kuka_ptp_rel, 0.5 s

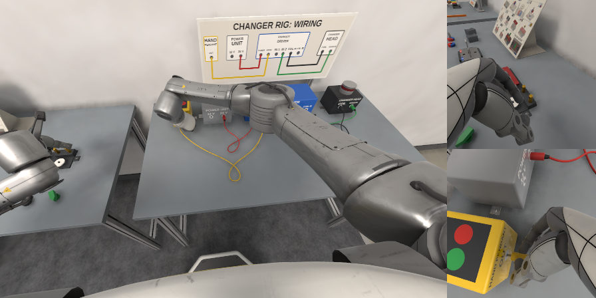R joints 76 7 -74 51 -129 74 -5, 732 117 49, 56 46 -69, -3 -83 -56, 0, tips 18 40 122, 19 63 123, 7 48 67, -11 47 60. L joints 8 75 -28 128 16 -84 143, 562 496 156, 56 -11 -82, -20 -98 0, 10, tips 17 -32 122, 18 -70 123, 7 -47 80, -11 -43 71. Torso joints 757. Base. Head -7 53. Camera 128 -5 627, 60 -7 -80, -12 -99 0

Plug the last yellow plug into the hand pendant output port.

R: PTP_REL {A1 0.15, A2 -0.50, A3 0.25, A4 -1.66, A5 0.14, A6 -0.59, A7 -1.03}
R: GRIP(0.1)
R: SET_thumb({thumb_x 1.1, thumb_y 11.7, thumb_z -6.3})
R: SET_index({index_x 2.3, index_y -11.2, index_z -8.1})
L: GRIP(9.8)
